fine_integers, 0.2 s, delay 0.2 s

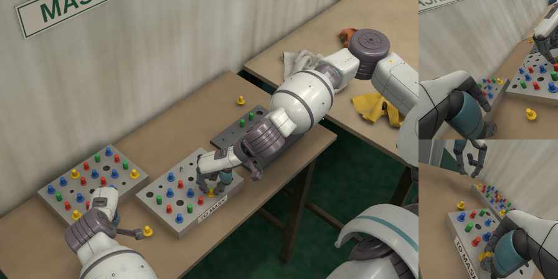R 608 270 887, 4 4 -100, 75 66 6, 0, tips 21 43 154, 24 74 155, 9 54 83. L 649 567 944, 20 -12 -97, -84 49 -23, 11, tips 21 -36 153, 23 -80 155, 9 -54 93. Base. Camera -91 840 2031, 54 -43 -72, -61 -79 1
60840,26973,88657,12873,28396,893,49,2137,4311,15352,2397,7368,15524,872,5432,8322,64879,56664,94425,-14985,26071,-3071,1052,2121,-3606,15298,2346,-7959,15450,856,-5436,9251,0,0,0

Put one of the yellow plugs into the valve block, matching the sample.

60842,26968,88667,12873,28396,894,338,2125,4023,15353,2363,7635,15519,867,5410,8376,64876,56662,94432,-14985,26070,-3070,1063,2145,-3594,15293,2330,-8004,15439,807,-5393,9260,-7,-6,0
